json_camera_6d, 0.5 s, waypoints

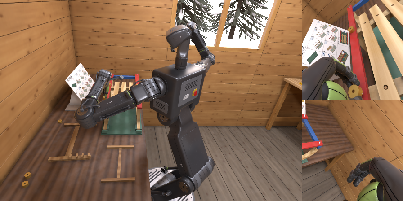R 195 -398 1479, -7 87 48, -58 -43 69, 34, tips 15 22 125, 24 71 126, 6 72 126, -10 40 66, -22 39 60. L -308 -25 1239, -9 87 49, 35 48 -80, 18, tips 15 -29 124, 24 -60 126, 7 -63 125, -10 -43 56, -22 -41 51. Base. Camera 831, 7 -87 -48
{"right": {"position": [0.195, -0.398, 1.479], "rotation": [-0.812, 0.229, -0.537, -0.579, -0.431, 0.692], "gripper": 0.034, "thumb": [0.015, 0.022, 0.125], "index": [0.024, 0.071, 0.126], "middle": [0.006, 0.072, 0.126], "ring": [-0.010, 0.040, 0.066], "little": [-0.022, 0.039, 0.060]}, "left": {"position": [-0.308, -0.025, 1.239], "rotation": [0.932, -0.096, 0.349, 0.350, 0.484, -0.802], "gripper": 0.018, "thumb": [0.015, -0.029, 0.124], "index": [0.024, -0.060, 0.126], "middle": [0.007, -0.063, 0.125], "ring": [-0.010, -0.043, 0.056], "little": [-0.022, -0.041, 0.051]}, "base": [0.000, 0.000, 0.000]}

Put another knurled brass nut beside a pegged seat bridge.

{"right": {"position": [0.195, -0.398, 1.479], "rotation": [-0.812, 0.229, -0.537, -0.579, -0.431, 0.692], "gripper": 0.035, "thumb": [0.015, 0.022, 0.125], "index": [0.024, 0.072, 0.126], "middle": [0.006, 0.071, 0.126], "ring": [-0.010, 0.040, 0.066], "little": [-0.021, 0.039, 0.059]}, "left": {"position": [-0.309, -0.017, 1.244], "rotation": [0.932, -0.096, 0.348, 0.350, 0.484, -0.802], "gripper": 0.003, "thumb": [0.016, -0.042, 0.121], "index": [0.023, -0.055, 0.124], "middle": [0.006, -0.056, 0.123], "ring": [-0.010, -0.044, 0.056], "little": [-0.021, -0.041, 0.051]}, "base": [0.000, 0.000, 0.000]}
